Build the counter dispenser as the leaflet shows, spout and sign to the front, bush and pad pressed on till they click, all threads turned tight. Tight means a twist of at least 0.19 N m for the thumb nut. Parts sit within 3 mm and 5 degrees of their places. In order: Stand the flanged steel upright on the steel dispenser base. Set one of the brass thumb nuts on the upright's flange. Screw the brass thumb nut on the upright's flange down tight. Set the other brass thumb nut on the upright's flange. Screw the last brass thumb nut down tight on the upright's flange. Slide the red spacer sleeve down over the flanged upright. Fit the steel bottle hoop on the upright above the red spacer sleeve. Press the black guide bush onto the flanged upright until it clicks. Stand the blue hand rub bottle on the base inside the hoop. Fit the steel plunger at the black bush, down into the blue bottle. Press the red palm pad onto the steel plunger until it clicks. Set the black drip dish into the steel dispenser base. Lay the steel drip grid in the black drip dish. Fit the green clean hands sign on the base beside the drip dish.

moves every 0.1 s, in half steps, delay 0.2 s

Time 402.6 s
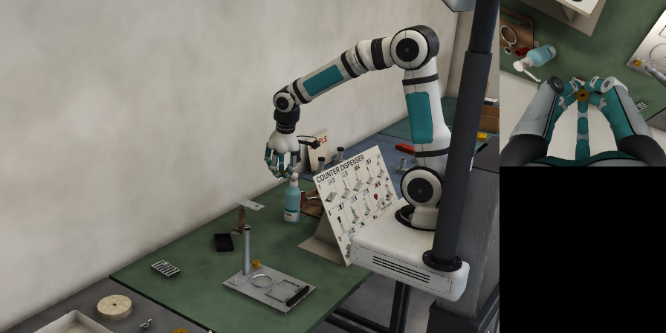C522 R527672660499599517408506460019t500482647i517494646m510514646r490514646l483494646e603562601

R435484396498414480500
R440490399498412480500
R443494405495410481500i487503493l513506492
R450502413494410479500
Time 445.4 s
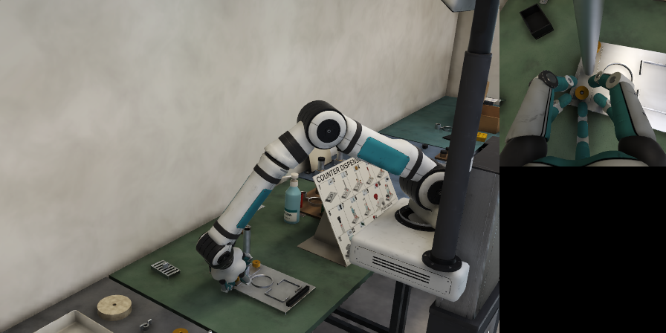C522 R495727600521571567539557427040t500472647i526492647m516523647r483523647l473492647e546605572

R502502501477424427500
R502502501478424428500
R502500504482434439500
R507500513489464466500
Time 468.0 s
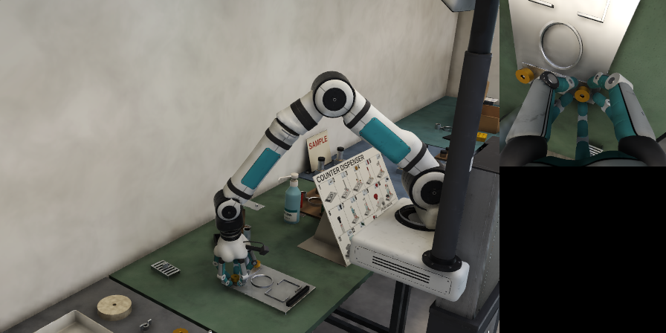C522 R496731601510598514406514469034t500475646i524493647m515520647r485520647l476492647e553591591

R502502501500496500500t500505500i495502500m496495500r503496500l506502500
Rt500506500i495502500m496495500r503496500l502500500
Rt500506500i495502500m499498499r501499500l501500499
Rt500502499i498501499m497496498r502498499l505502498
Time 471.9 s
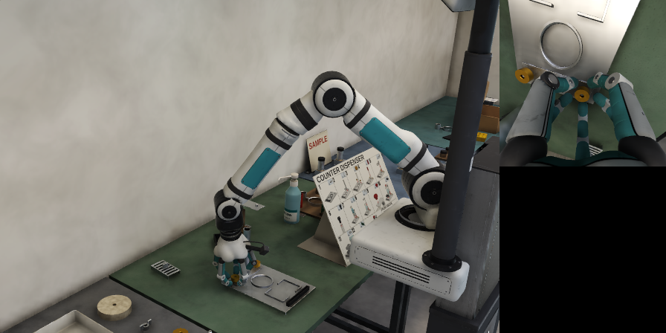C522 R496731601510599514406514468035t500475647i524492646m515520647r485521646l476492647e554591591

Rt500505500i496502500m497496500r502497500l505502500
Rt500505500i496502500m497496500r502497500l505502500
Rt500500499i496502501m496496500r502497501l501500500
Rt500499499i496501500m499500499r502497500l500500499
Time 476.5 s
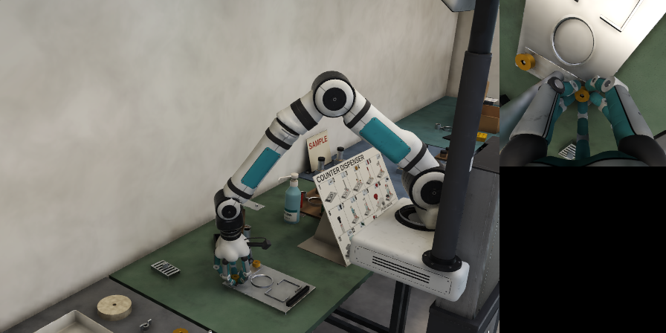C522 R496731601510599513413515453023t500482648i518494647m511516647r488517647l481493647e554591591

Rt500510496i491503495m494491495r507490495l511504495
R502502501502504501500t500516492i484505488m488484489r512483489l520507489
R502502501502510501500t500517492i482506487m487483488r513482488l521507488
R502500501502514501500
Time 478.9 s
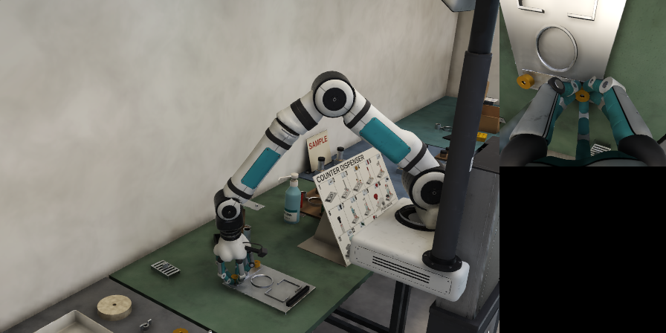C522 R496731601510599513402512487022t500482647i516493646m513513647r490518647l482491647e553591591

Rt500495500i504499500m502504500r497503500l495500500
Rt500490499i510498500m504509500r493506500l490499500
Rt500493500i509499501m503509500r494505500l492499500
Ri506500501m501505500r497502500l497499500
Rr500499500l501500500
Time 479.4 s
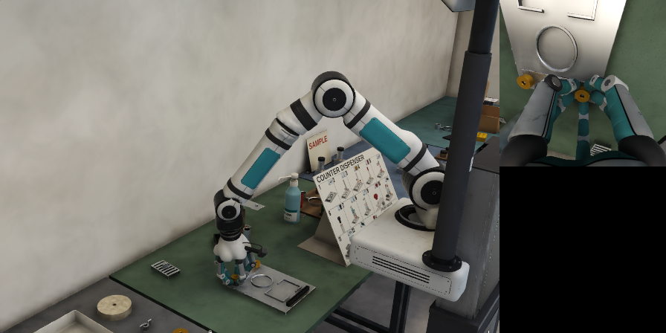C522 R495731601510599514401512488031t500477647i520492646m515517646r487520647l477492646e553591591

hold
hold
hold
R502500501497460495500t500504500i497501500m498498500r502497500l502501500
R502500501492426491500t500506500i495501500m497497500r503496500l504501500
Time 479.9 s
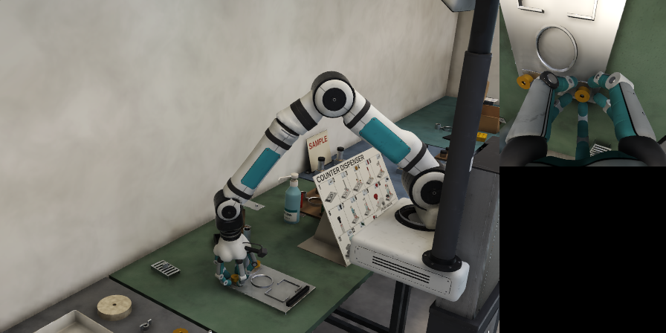C522 R496731601510599514401512488038t500473647i525492647m516522646r485522646l475492646e553591591

R503500500494442492500t500506500r503496500
Rt500506500i495502500m498497500r503496500l504501500
Rt500506500i495502500m498497500r503496500l504501500
Rt500506500i495502500m498497500r503496500l504501500
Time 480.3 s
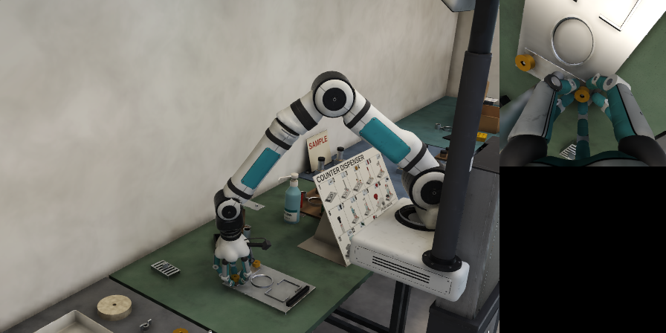C522 R496731601510599514413516453029t500479647i521493647m514519646r487518647l478493646e553591591

Rt500501499i495502499m498496500r500500499l504501500
Ri494502500m498496500l502501500
Ri499500499m497496500l500500499
Rt500505498i495501497m498497498r503495498l505502498
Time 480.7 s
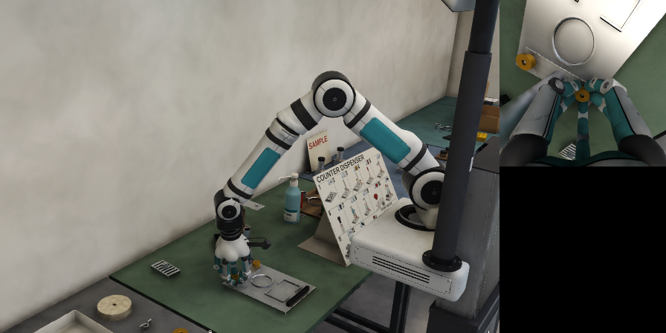C522 R496731601510599514413516453023t500482647i517495647m512516646r488517647l481494647e554591591

R502500501502506501500t500511495i487504492m493491494r508488494l514505493
R502500501500514503500t500516492i481506488m489486489r512483489l521507488
R500500500500516503500i481506488m489485489r511483489
R500500500503516503500i481506488
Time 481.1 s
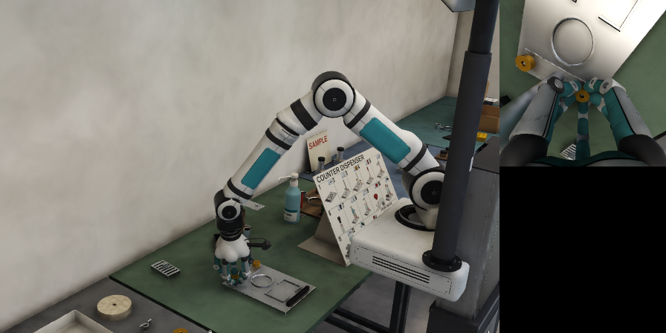C522 R496731601510598514412516456020t500483647i515495646m511514646r489516646l482494646e553591591

R500500500503516503500t500515492m488486489r510482489l520505488
R502500501500516503500t500517490i478508486m486485487r510480487l523505486
R502500501500516503500t500519489i476510484m485483486r511478485l526505484
R502500501503516503500t500520488i475511482m484483485r512476484l527505482
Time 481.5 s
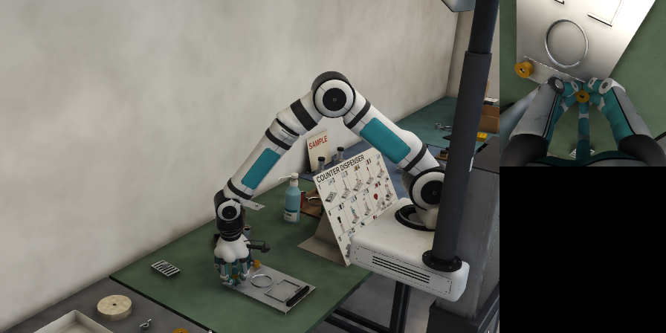C522 R496731601510599514407514467019t500483647i515494646m511513645r491516646l482495646e553591591

R502500501503516503500i476511482m483483485r511476484l528505482
R502500501502516501500r510475484l528504482
R502498501500518503500i476512482m482484485r509475484l528503482
R502498501500516503500i477513482m482485485r508474484l529502482
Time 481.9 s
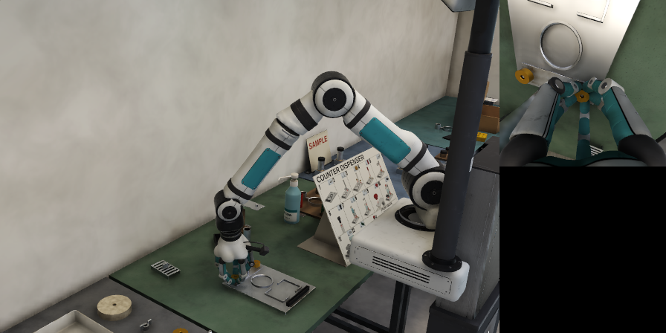C522 R496731601510599514403513478018t500484646i514494646m512511645r492517646l482496646e553591591

R502498501502510501500
Ri477514482m481486485r507473483l529500481
hold
Ri478515482m480486485l530499481
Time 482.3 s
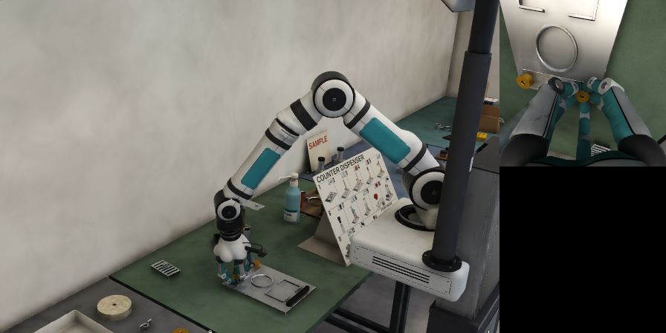C522 R496731601510599514402512487018t500484646i513493646m512511645r492517646l482497646e553591591

Rt500515491i482512487m484489489r509482488l522502487
Rt500505498i494504497m494496497r503493497l508500497
Rt500499500i500499500m501500500r501500500l499500500
R502500501r499500500
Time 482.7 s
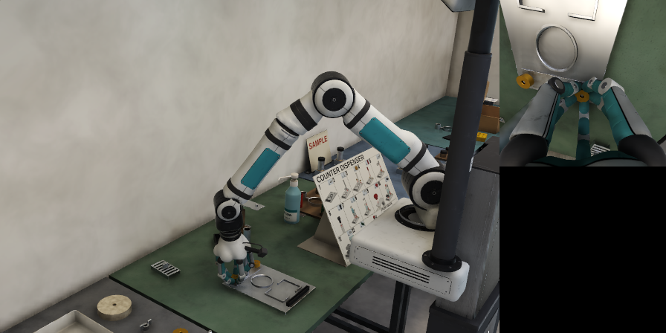C522 R496731601511599514402512487019t500484646i514493646m512511645r492517646l482497646e553591591

Rt500500499i500500499m500501499
Rt500500499i500501499r499500499l500499499
Rt500498499i502500499m500503499r497502499l498498499
Rt500492500i508500500m503507501r493505500l494496500
Rt500492500i511500500m503510501r493505500l493496500
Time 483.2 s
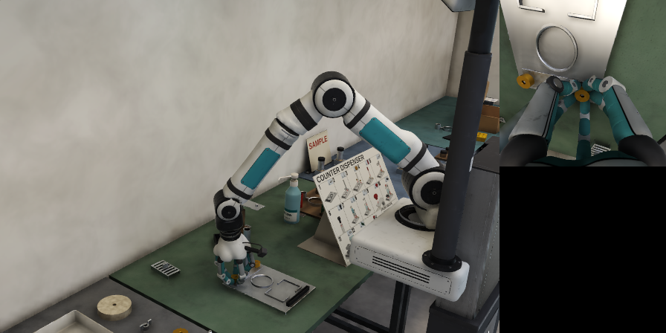C522 R495731601510599514402512487023t500481647i516491646m514513645r491519646l479496646e553591591

Ri508500500m502507501r495503501l496497500
Rt500498500i504500501m500503501r498500501l499499501
Rr500498501
Rl501500500
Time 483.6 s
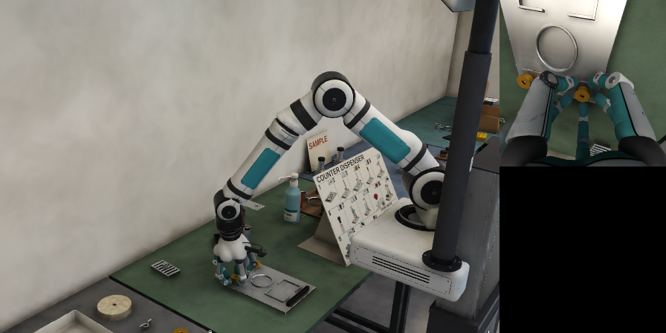C522 R495731601510599514402512487039t500473646i525492646m516521646r484523646l474492646e553591591

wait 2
R503500500495460496500t500503500i496501500m498498500r502497500l504501500
R503500500492426491500t500505500i495502500m497496500r503495500l504501500
R502500501494444492500t500505500i494502500m497496500l504501500
Rt500505500i494502499m497496500r501500499l505501500
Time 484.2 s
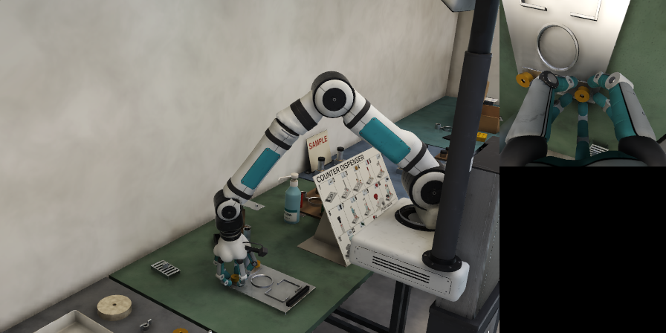C522 R495731601510599514404513476036t500473647i525492647m516521647r485521647l475492646e553591591

Rt500505500i494502499m497496500r502501499l505501500
Rt500505500i495502500m497496500l505501500
Rt500505500i495502500m497496500l501500500
Rt500501499i499500499m499499499r503499499l502501499
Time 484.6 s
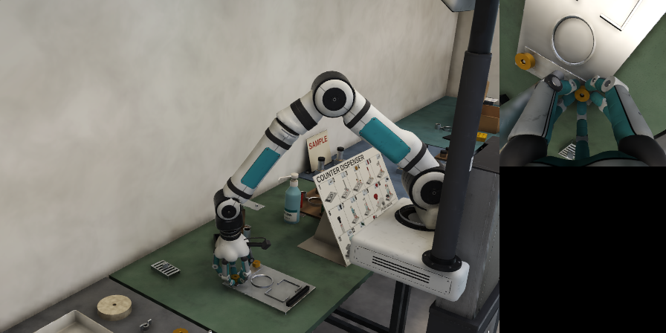C522 R495731601510599513413515453027t500480647i518494647m512516647r484519647l480494647e553591591

Rt500508495i489503493m493490493r508490494l512504493
Rt500515491i480506486m488482486r513482488l523507486
R502500501502506501500t500514492i481506488m488482487r511485490l522507487
R502500501503512503500i483506490m488483488r508488493l520507488
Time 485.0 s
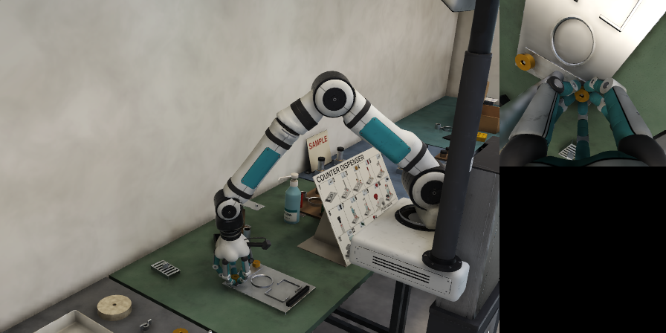C522 R496731601510599513413515453023t500482647i516495646m511515647r488517646l481494647e553591591

R502500501503516503500t500515491i480507487m488483487r509486491l522507486
R503498500502516501500t500513493i483506490m489485490r507488493l520506489
R503498500502516501500t500515491i480507487m487483487r508485490l522506486
R502500501502516504500t500517490i478507485m485482485r509482488l525506484
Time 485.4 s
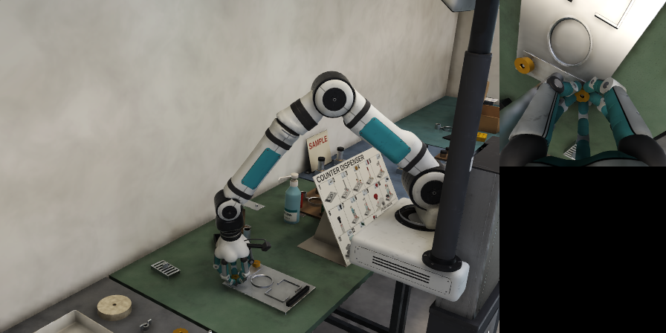C522 R496731601510599514410515460019t500483646i515495646m511513646r490516645l482495646e553591591

R502500501502516504500t500518489i476508483m483480483r510480487l528505482
R502498501502516501500r509480487
R502498501502518501500i477510484m483481484r508479487l528504482
R502498501503518503500m482482484
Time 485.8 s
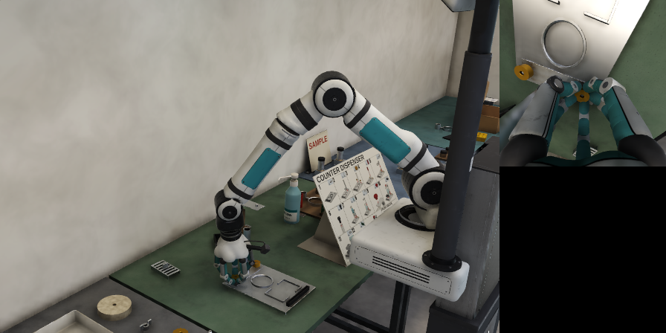C522 R496731601510599514405513471019t500483646i515494645m511512645r492516644l482496646e554591591

R502498501503516503500i478512484m482483484r506479487l529502481
R503498500500514503500
R502498501500510503500
Ri479513484m481485484r505478487l529500481
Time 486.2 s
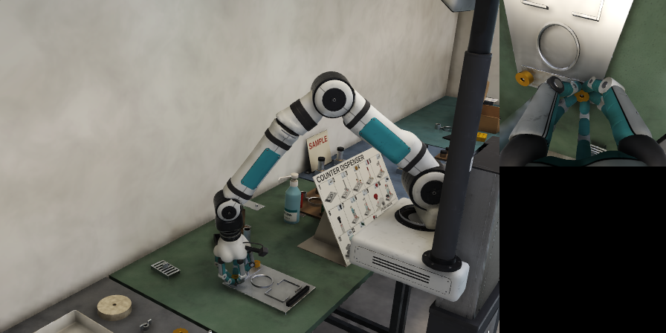C522 R495731601510598514402513483018t500483646i514493645m512511645r492516644l482497646e553591591

Rt500518489i479514484m480485485r504477487l530499481
hold
Rt500514492i484511489m484489489r506484491l522502487
Rt500505498i494504497m494496497r501494498l508500497
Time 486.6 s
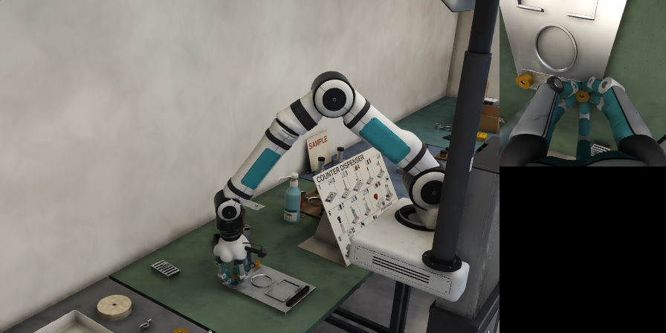C522 R495731601510599514402512487018t500483646i514493645m512511645r492516644l482497646e553591591

Rt500499500i500499500m501500500r500501500l499500500
Rr499500500
Rt500499499i500500499m500500499r499500499
Ri501501499m499501499l500499499
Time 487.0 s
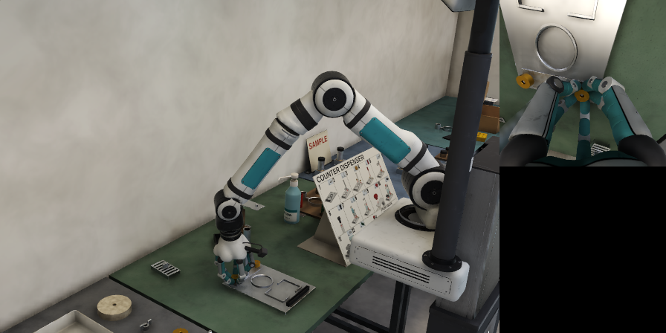C522 R495731601510599514402512487022t500481647i515491646m514512646r492518645l480497647e553591591

Rt500498499i502500499m500503499r498502499l498498499
Rt500493500i508500500m502507500r494505501l494496500
Ri509500501m502509501r492506502
Rm502507501r494503502l497497501
Rl499498500
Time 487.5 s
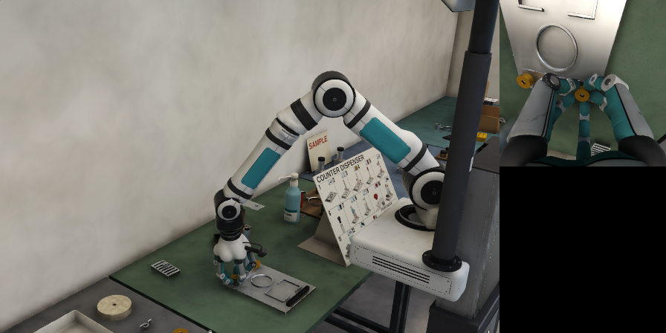C522 R495731601510599514402512487030t500476646i520491645m515516645r488521644l477494646e554591591

Rm500501501r499499501
Rt500500501i500501500r500498501
Ri500501500
hold
R503500500498494499500t500502500i499501500m498498500r501499500l501500500
R503500500497460495500t500505500i496501500m496496500r503496500l504501500
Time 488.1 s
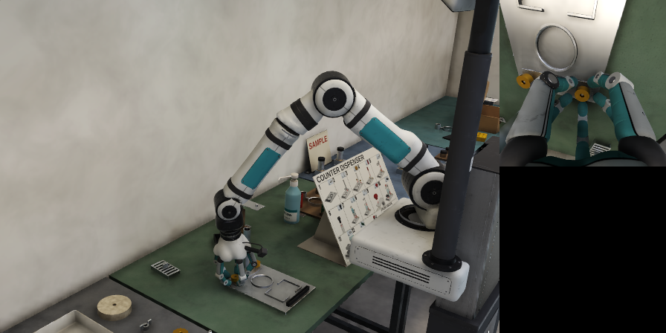C522 R495731601510599514402512487037t500474647i525492646m516521647r484522647l475492646e554591591

R502500501493430489500t500506500i496501500m496496500r503496500
R502500501495446493500t500506500i496501500m496495500r503495500l504501500
R502502501497480497500t500506500i495502500m497495500r504495500l505501500
Rt500506499m497495499r504495499
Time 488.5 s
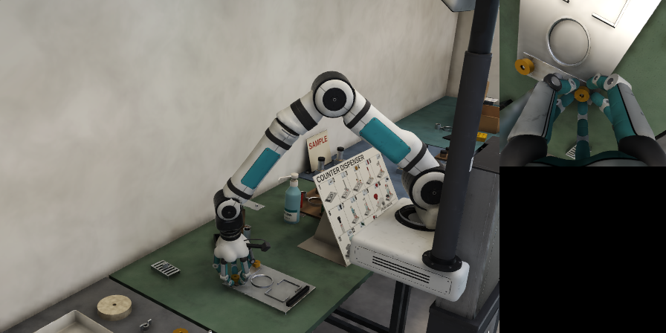C522 R495731601510598514411516456028t500479647i522493646m513518647r486518647l478493646e553591591

R503500500500500500500t500501499i495502500m496495499r502497499l505502500
Rt500500499i495501500m499499499r500500499l500501500
Ri495501500
Rt500506497i495502497m495493496r505494496l508503496
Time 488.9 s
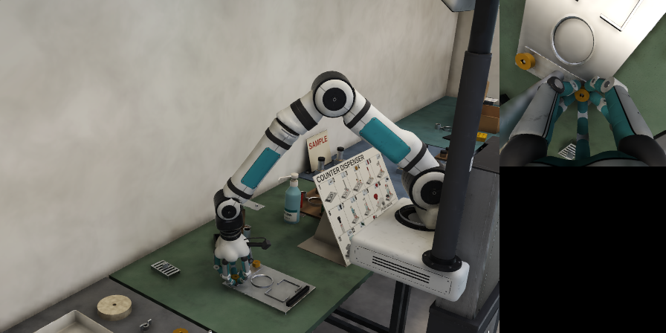C522 R495731601510599514413515453022t500481647i518494647m510515648r488516647l481494647e553591591

R502502501500502500500t500514493i485505490m489484490r512484490l519506490
R502502501502508501500t500516492i481506487m487480487r514481487l523507487
R502500501502512501500m486481486
R503500503502514501500t500518490i479507486m484479484r514481486l523508485
R503500503503516503500t500519489i478507485m482478482r514479485l525508484
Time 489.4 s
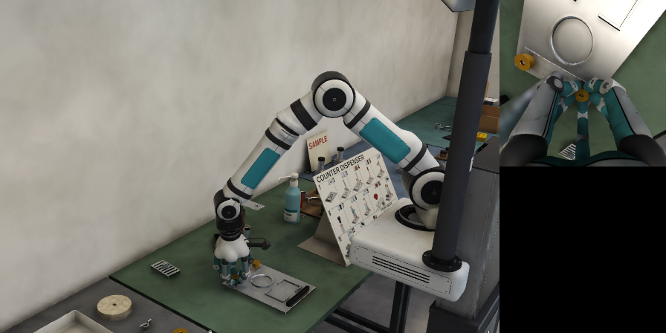C522 R495731601510599513412515455020t500482647i515495646m511514647r490515646l482494647e553591591

R503500500503516503500
R503500500503516503500t500521487i475509482m479477479r514476482l527508481
R502500501503516503500r513475482l528507481
R502500501503516503500m480479480l528506481
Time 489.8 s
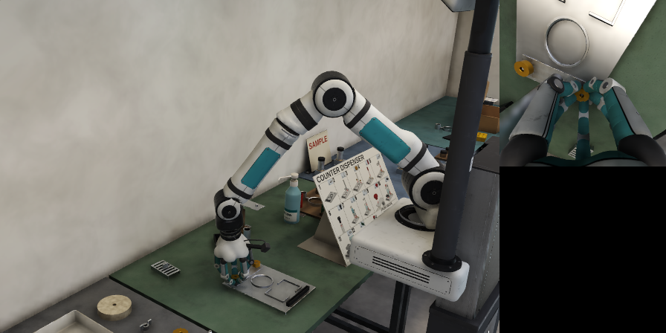C522 R495731601510599513407514465019t500482647i515494646m512513647r491515646l482495647e554591591

R502500501502516501500r512474482l529505481
R503500503502516501500
R503500503502518501500i477512483m479481482r511473482l530503481
R504500501503516503500
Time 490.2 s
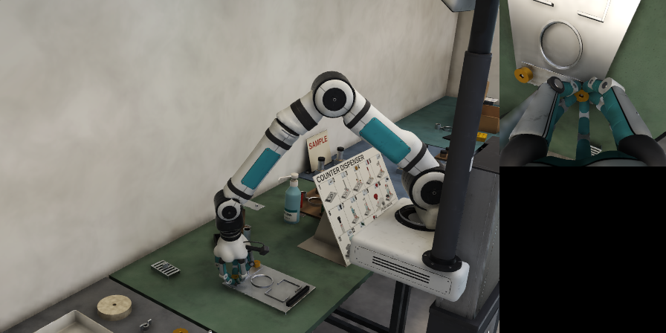C522 R495731601510599513404513477018t500483646i514493646m511511646r492516646l481496646e553591591

R504500501502510501500i478514483m478482482r509472482l530501481
Rm477483481
Ri478515483r508471482l531500481
hold
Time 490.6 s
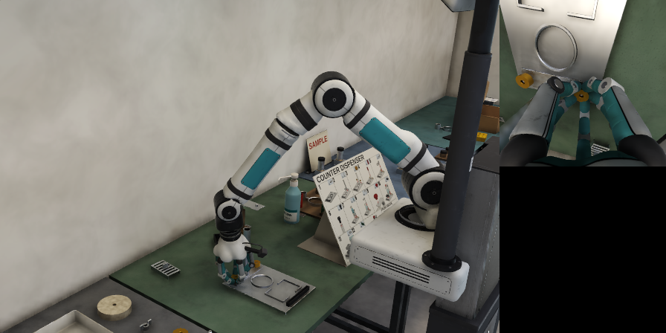C522 R495731601510599514402512487017t500483646i513493645m511510646r493516646l481497647e553591591

Rt500516491i483512487m485485487r509479486l523503486
Rt500506497i494504496m493495496r502492496l509500496
Rt500499500i500499500m500501500r501500500l500499500
R503500503i501500500r499500500l500499500
Rt500499500m500500499r499500500l500499500
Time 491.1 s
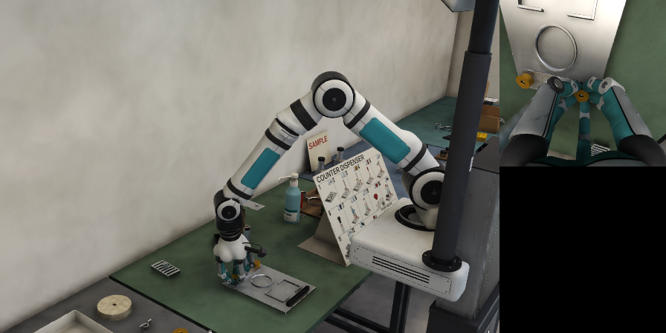C522 R495731601510599514402512487020t500482647i515492646m513511647r493517647l480497647e553591591

Ri500500499m499500499l499499499
Rt500497499i502500499m500502499r498501499l497499499
Rt500494499i508499499m503508499r494504499l494496499
Rt500493500i510499500m503510500r491505499l495496500
Ri507500501r493503500l497497500
Rm501504501r497501501
